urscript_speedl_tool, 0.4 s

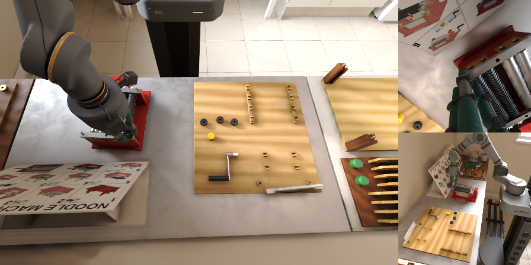R -197 511 203, 0 100 0, -99 0 -14, 24. Base. Camera 632, 2 93 38, 100 -2 0

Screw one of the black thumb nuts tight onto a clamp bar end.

speedl(in_tool([0.000, 0.000, 0.000, 0.00, 0.00, 2.03]), a=5)
rq_move(216)
set_base([0.000, 0.000, 0.000])
